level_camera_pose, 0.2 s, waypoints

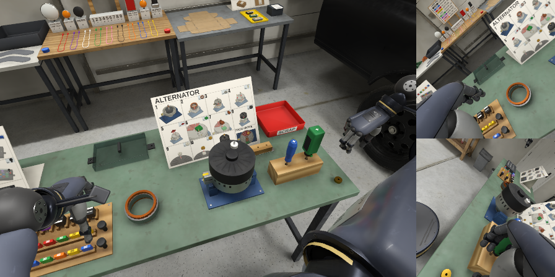R 458 604 533, 0 100 1, -96 0 -27, 42, tips 15 18 124, 24 75 125, 6 76 126, -10 41 66, -21 39 59. L -283 481 254, 0 100 0, 25 0 -97, 96, tips 15 12 123, 21 -106 124, 4 -106 125, -13 -107 122, -28 -104 102. Base. Camera 804, -3 71 70, 100 4 0
R615651383500600501404500473042t500500500i500500500m500500500r500500500l500500500 L429620313500600500525500403096t500500500i500500500m500500500r500500500l500500500 B500500500

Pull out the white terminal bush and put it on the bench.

R606642384500600500403500478043i499500500
